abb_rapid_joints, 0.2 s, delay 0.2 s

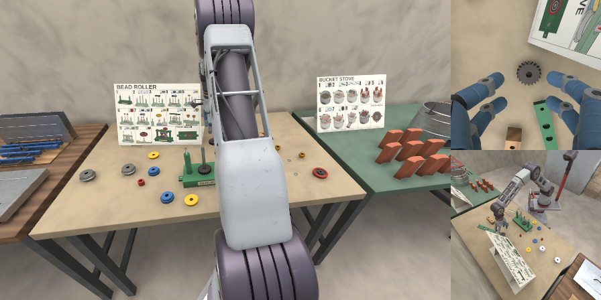R joints 45 42 79 0 59 -8, 766 -470 100, 0 0 -100, 80 -60 0, 53, tips 19 -35 147, 18 34 146, -18 35 146, -18 -34 147. Torso joints 344. Head -55 37. Camera 283 118 530, 45 -66 -60, -82 -57 0
MoveAbsJ [45.4,42.3,78.6,-0.2,58.9,-8.1], vmax, fine, tool0;
g_MoveTo 53.0;
Set_thumb [18.8,-34.6,146.5];
Set_index [18.4,34.3,146.5];
Set_middle [-18.4,34.7,146.3];
Set_ring [-18.4,-34.4,146.8];
Set_torso [344.0];
Set_head [-55.5,37.0];

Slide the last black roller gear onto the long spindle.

MoveAbsJ [46.0,46.0,78.3,-0.2,55.6,-8.7], vmax, fine, tool0;
g_MoveTo 52.9;
Set_thumb [19.0,-34.7,146.7];
Set_index [18.4,33.9,146.3];
Set_middle [-18.4,35.1,147.0];
Set_ring [-18.4,-34.7,146.8];
Set_head [-55.4,37.0];
